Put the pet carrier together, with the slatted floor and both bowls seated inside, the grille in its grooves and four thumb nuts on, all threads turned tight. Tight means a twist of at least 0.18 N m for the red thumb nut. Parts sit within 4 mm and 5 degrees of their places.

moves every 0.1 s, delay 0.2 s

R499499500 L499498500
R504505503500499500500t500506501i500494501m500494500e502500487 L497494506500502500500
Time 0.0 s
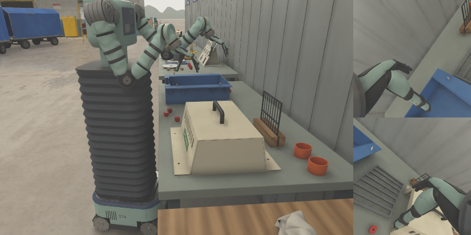C522 R512562558500600500599500486080t513490603i518589604m503590605e438569546 L560555636500600500401500514081t513510603i518411604m503410605e482554662

R511515508500497500500t500511501i500489501m500488500e507499468 L494489515500504500500
R518526514500494500500t500512501i500488501m500488500e513495453 L491483525500506500500
R523535518500493500500t500504500i500498500m500501500e518489450 L489477533500508500500
R526538519501493499500t500509500i500495500m500498500e519487464 L488474537500509500500
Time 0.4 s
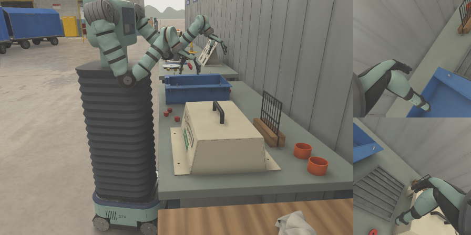C522 R515567561500600499599500490070t513498605i518580606m503581605e440568539 L558552641500600500402500518081t513510603i518411604m503410605e482554663

R527539519501492499500t500502500i500499500m500496500e518489482 L487474538500510500500
R527540519501492500500t500503500i500497500m500495500e518490493 L487474539500510500500e505489528
R527540518501493499500i500501500m500499500e519490498 L488474538500509500500e502483547
R527542513501494499500t500512500i500493500m500498500 L489478532500507500500e498480552
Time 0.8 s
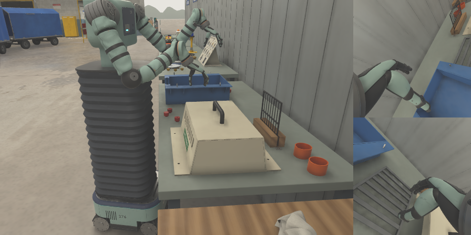C522 R527585570499600499600501501059t513504605i518576606m503577605e448564525 L552541657500600500405500532081t513510603i518411604m503410605e483552670

R526544507501496499500t500501500i500499500m500497500 L491484524500506500500e497484538
R521542502501498499500t500505500i500497500 L494489513500504500500
R516539498t500495500i500502500m500499500
R510534496 L499497499
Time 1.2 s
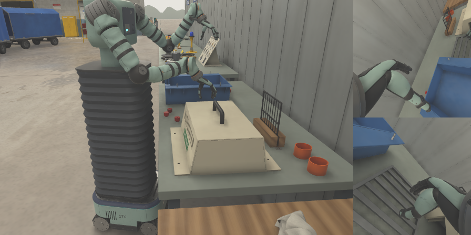C522 R539604575499600499600501508051t513509605i518573606m503574605e457559526 L548534670501600500409501542081t513510603i518411604m503410605e482545689

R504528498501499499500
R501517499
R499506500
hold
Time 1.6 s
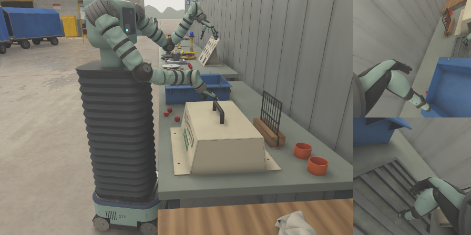C522 R543619575500600500600500509055t513506605i518574606m503574605e460558530 L548533670500600500409500542081t513510603i518411604m503410605e482544691

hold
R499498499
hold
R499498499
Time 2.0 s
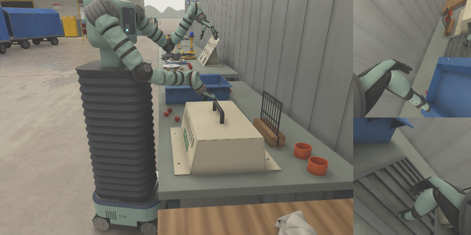C522 R543620575500600500600500509055t513506605i518574606m503574605e461558531 L548533670500600500409500542081t513510603i518411604m503410605e482544691

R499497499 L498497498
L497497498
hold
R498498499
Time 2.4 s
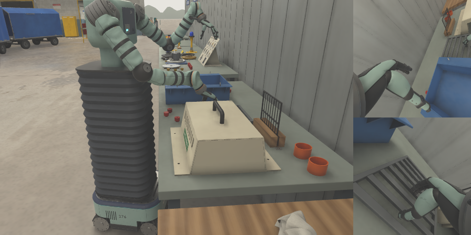C522 R543619575500600500600500509055t513506605i518574606m503574605e460558530 L548533670500600500409500542081t513510603i518411604m503410605e482544691

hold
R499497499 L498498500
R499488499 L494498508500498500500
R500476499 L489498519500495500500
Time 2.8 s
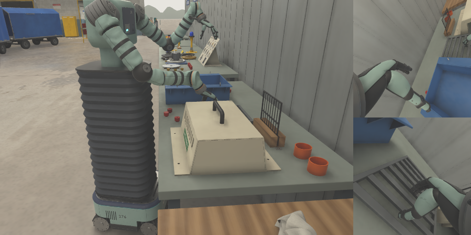C522 R543619575500600500600500509055t513506605i518574606m503574605e460558530 L548533670500600500409500542081t513510603i518411604m503410605e482544691

R506466500 L484498530500493501500e485501518
R513461501500501500500 L481499538500492501500e481501520
R517467502 L480499540500491500500e479501520
R516478502500501500500 L481499538500491500500e479501519
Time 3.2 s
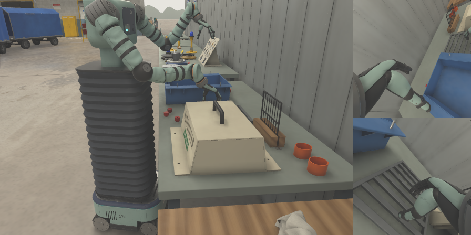C522 R545608575500600500600500509055t513506605i518574606m503574605e461557529 L542533680500600500406500535081t513510603i518411604m503410605e477544697

R510488500 L485499530501493500500e481498519
R503495499 L489498521501495500500e483494519
L493498510
L496498502
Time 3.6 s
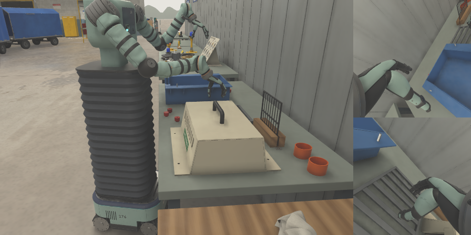C522 R551600576500600500600500507055t513506605i518574606m503574605e467553530 L535533695500600500403500524081t513510603i518411604m503410605e467545705

hold
hold
hold
R499497500
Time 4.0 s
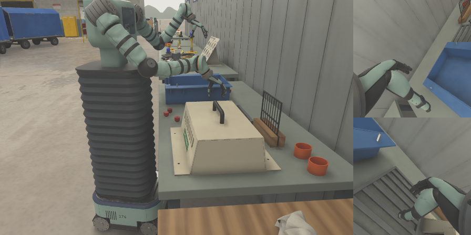C522 R551600575500600500600500507055t513506605i518574606m503574605e467553531 L534533697500600500403500522081t513510603i518411604m503410605e464544708

hold
R499498499e503504498 L498497499e502499505
Re503508497 Le503500508
Re503511498 Le504501508
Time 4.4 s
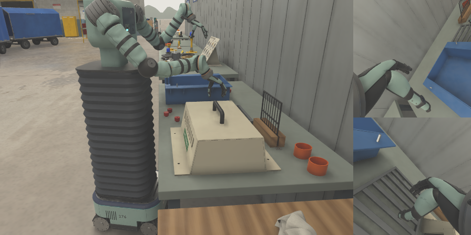C522 R551600576500600500600500507055t513506605i518574606m503574605e467553531 L534533697500600500403500522081t513510603i518411604m503410605e464544708

Re503511499 Le504500508
Re503512499 Le504500508
R499497499e503514499 Le505501509
Re504516499 Le505500510
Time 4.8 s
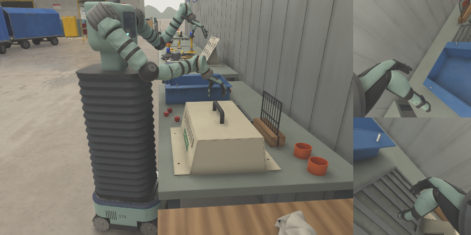C522 R551600576500600500600500508055t513506605i518574606m503574605e468557529 L534533697500600500403500522081t513510603i518411604m503410605e465544712

Re505518499 Le505500511
Re505519499 L499496499e506500511
Re506520500 Le506500510
R499497500e506520501 Le505500510
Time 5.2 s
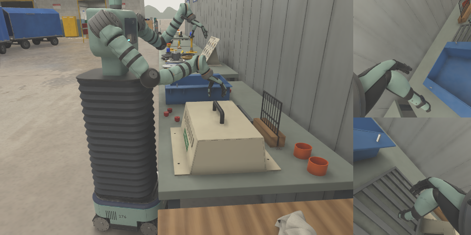C522 R551600576500600500600500507055t513506605i518574606m503574605e469565529 L534533697500600500403500522081t513510603i518411604m503410605e466544716

Re507520501 Le504500509
Re508520501 Le504500508
Re508520502 Le504500507
Re508520503 Le504501507
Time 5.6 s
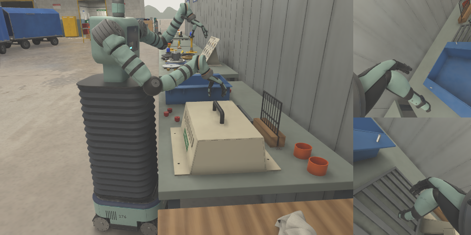C522 R551599576500600500600500507055t513506605i518574606m503574605e471574528 L534533697500600500403500522081t513510603i518411604m503410605e468544721

Re509520503 Le504501506
Re510520504 L498498500e504501505
Re510520505 Le504501505
Re510520506 Le504501504
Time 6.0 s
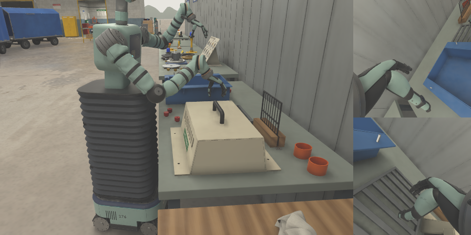C522 R551599576500600500600500508055t513506605i518574606m503574605e474583529 L534533697500600500403500522081t513510603i518411604m503410605e470544724

Re511520506 Le504501503
R499499499e512520507 Le504502502
Re511520508 Le504502501
Re510516508 Le503502501
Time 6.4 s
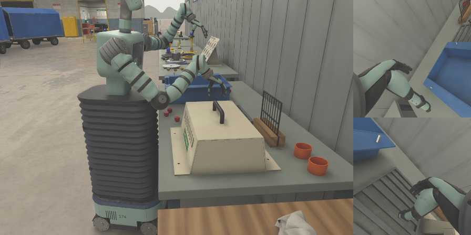C522 R551599576500600500600500508055t513506605i518574606m503574605e479592532 L534533697500600500403500522081t513510603i518411604m503410605e471544726

R498499500e509513507 L499499499e503502500
Re507511506 Le503502500
Re506509506 L498499499e502502500
R499500499 Le501501500
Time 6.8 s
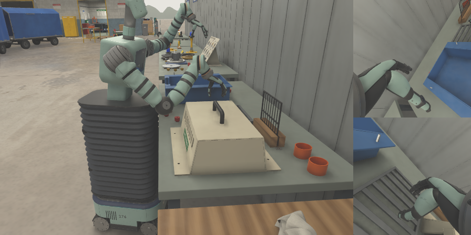C522 R551599575500600500600500507055t513506605i518574606m503574605e483600535 L534533697500600500403500522081t513510603i518411604m503410605e472545727

L498500499
Re503503502 Le503503499
hold
hold
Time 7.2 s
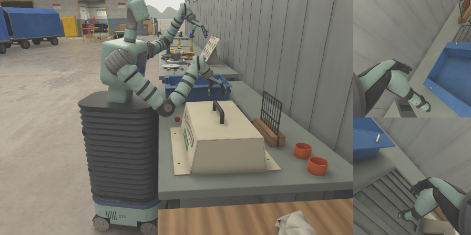C522 R551599576500600500600500507055t513506605i518574606m503574605e484604537 L534532697500600500403500522081t513510603i518411604m503410605e472545727

hold
hold
R505507498e503496487
R512515496e507492475
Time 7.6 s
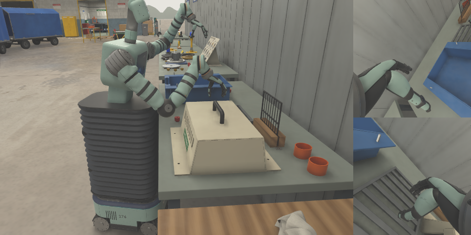C522 R551600576500600500600500508055t513506605i518574606m503574605e485604538 L534533697500600500403500522081t513510603i518411604m503410605e472545727

R517522494e507490473
R519526494e504493480
R515526495
R509524496
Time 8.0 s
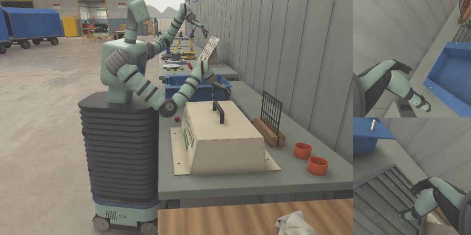C522 R556606575500600500600500507055t513506605i518574606m503574605e487602530 L534533697500600500403500522081t513510603i518411604m503410605e472546727

R505522497
R502518498
R500509499
R499502499500500500500
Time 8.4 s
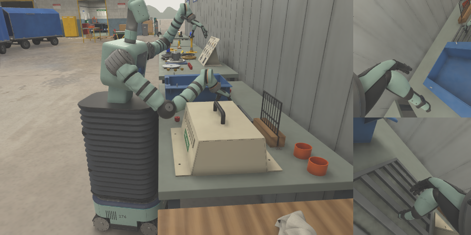C522 R561618574500600500600500507055t513506605i518574606m503574605e486602526 L534533697500600500403500522081t513510603i518411604m503410605e472546727

hold
hold
R499504500
R499509500
R499510500
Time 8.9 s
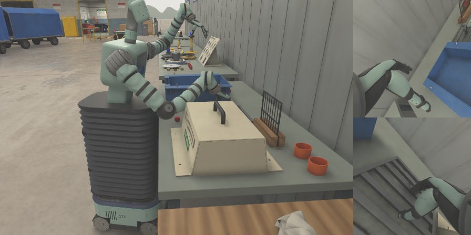C522 R562620573500600500600500507055t513506605i518574606m503574605e486603526 L534533697500600500403500522081t513510603i518411604m503410605e472546727

R498509500
R498505499
hold
hold
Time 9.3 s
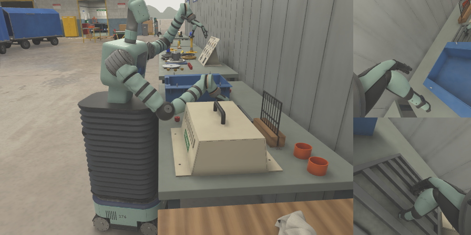C522 R562624574500600500600500507055t513506605i518574606m503574605e484604526 L534533697500600500403500522081t513510603i518411604m503410605e472546727

hold
Rt500504500i500497500m500494500
Rt500509500i500491500m500489500
Rt500510500i500490500m500488500
Rt500509500i500490500m500501500
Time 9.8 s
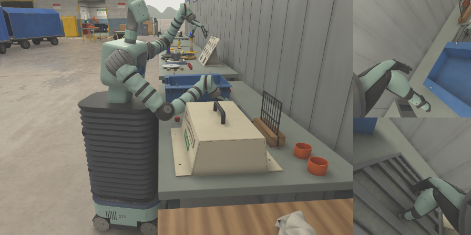C522 R561625574500600500600500507051t513507605i518572606m504571605e484604526 L534533697500600500403500522081t513510603i518411604m503410605e472546727

Rt500506499i500499499m500498499
Rt501515498i500495499m500495498
Rt501522496i499489498m500491498
Rt501521496m500492498
Rt502523495i500486498m500489498
hold
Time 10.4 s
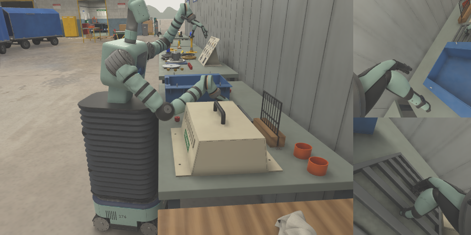C522 R561625574500600500600500507043t513511605i518568605m503568605e484604526 L534533697500600500403500522081t513510603i518411604m503410605e472546727

hold
R495488502
R492477504
R490469504
R489463503e508493503
R488458502e513486496
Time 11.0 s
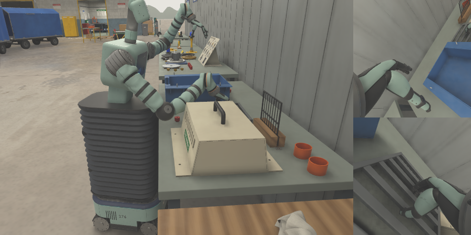C522 R560621574500600500600500507043t513512605i518567605m503567606e484604527 L534533697500600500403500522081t513510603i518411604m503410605e472546727

R487456501e514484499
R488454500e514485505
R490453501e518478501
R496453506501501500500e522472503
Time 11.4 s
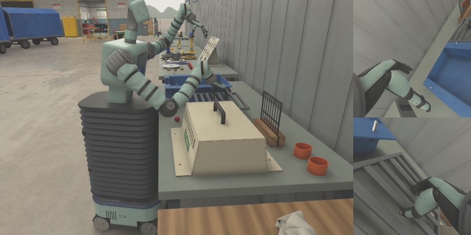C522 R555604575500600500600500507043t514512605i518567605m503567606e489599527 L534533697500600500403500522081t513510603i518411604m503410605e472546727

R504456512501503500500t500522495e525464504
R517468523502506501500e525462512
R528480532504509500500e524459517
R532486536504510499500e522454516
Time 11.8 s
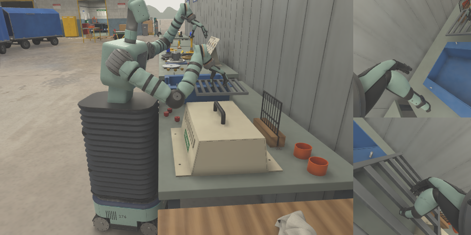C522 R554585578500600501600500505043t514512605i518567605m503567606e498588529 L534533697500600500403500522081t513510603i518411604m503410605e472546727

R531487534504509499500e518452518
R525488527504508499500e512460518
R517490519503506498500e507471515
R508494509502503498500e503485508
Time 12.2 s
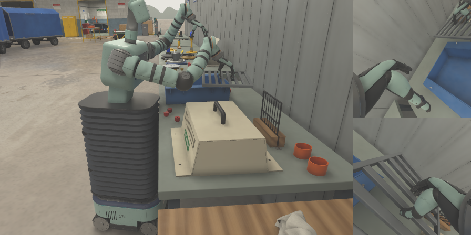C522 R567579594499600506600501491043t513511604i518567605m503567606e507568537 L534533697500600500403500522081t513510603i518411604m503410605e472546727

R502496502
R499498499
hold
hold
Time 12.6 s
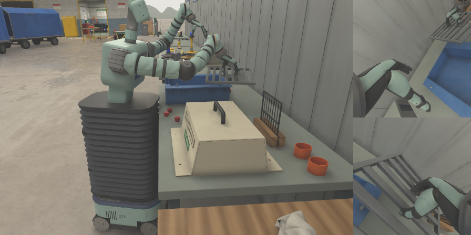C522 R572577600501600508599500486043t513511604i518567605m503567606e509560541 L534533697500600500403500522081t513510603i518411604m503410605e472546727

hold
hold
R498497499
hold
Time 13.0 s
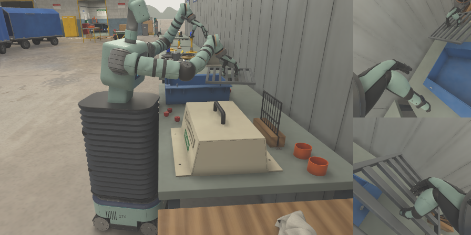C522 R572577600501600508599500486043t513511604i518567605m503567606e509560541 L534533697500600500403500522081t513510603i518411604m503410605e472546727

hold
B497502502
B488508510
B476515520
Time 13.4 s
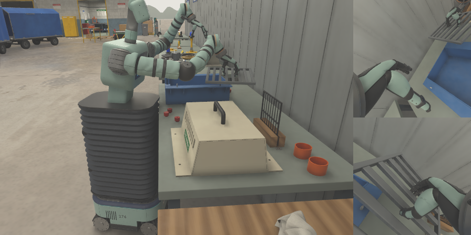C522 R572577600501600509599500486043t513511604i518567605m503567606e509560541 L534533697500600500402500522081t513510603i518411604m503410605e472546727

B465522529
B457527535
B453530538
B452530539
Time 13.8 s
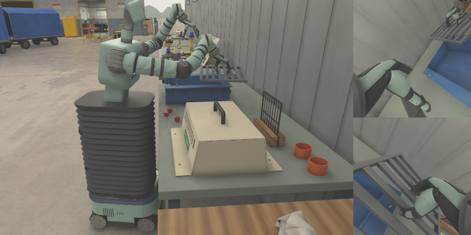C522 R564577615501600509600500492043t513511604i518567605m503567606e503560554 L521533709499600500401499517081t513510603i518411604m503410605e456546737

B456527536
R501499495 B463522531
B474517523
B486509512
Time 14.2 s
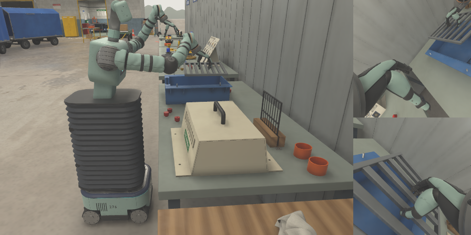C522 R538576651500600508600499504043t513511604i518567605m503567606e489560579 L483533740500600500400500504081t513510603i518411604m503410605e421546756

L504499497
hold
hold
hold
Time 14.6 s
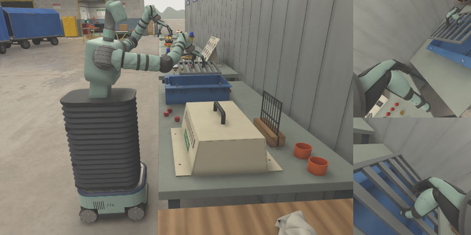C522 R532577659500600508600500507043t513511604i518567605m503567606e483560587 L474533745500600500400500501081t513510603i518411604m503410605e408545761

hold
hold
hold
hold
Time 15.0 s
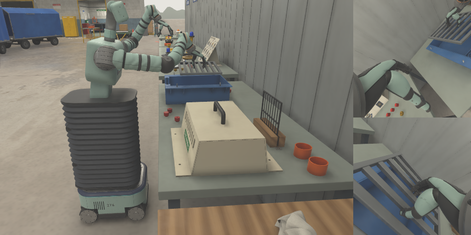C522 R532576659500600509600500507043t513511604i518567605m503567606e483560588 L474533745500600500400500501081t513510603i518411604m503410605e408546761

hold
hold
R505503501
R512511503499499499500
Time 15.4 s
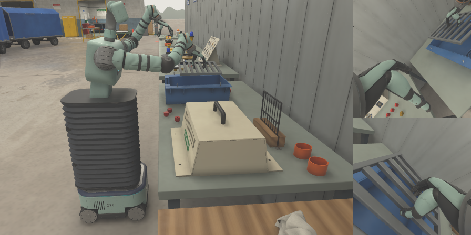C522 R533577658499600509600500507043t513511604i518567605m503567606e483560587 L475533745500600500400500501081t513510603i518411604m503410605e408546761

R514517502
R513520501499500499500
R508519500
R502515500
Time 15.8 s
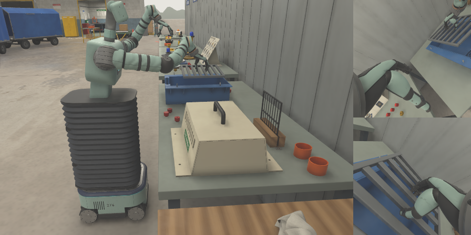C522 R537582660500600508600500508043t513511604i518567605m503567606e482561589 L474533745500600500400500501081t513510603i518411604m503410605e408546761

R499507499
hold
R498498499
hold
